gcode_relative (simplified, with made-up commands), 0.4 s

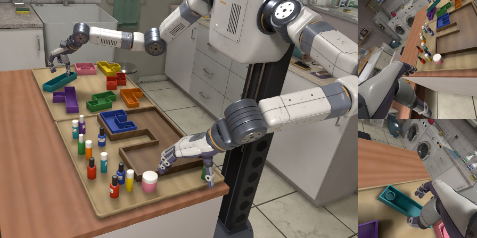R 599 -557 73, 0 0 -100, 68 -73 0, 58, tips 15 10 125, 24 83 126, 7 83 125, -10 40 66, -21 39 59. L 480 419 198, 0 0 -100, -57 82 0, 96, tips 15 12 123, 21 -106 124, 4 -106 125, -13 -107 122, -28 -104 102. Base. Camera 854 953 715, -45 -74 -49, -88 46 12

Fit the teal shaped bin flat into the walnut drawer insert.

T1 G91 G1 X0.9 Y-3.9 Z-6.1 A0.3 B0.2 C-0.5 S58.0
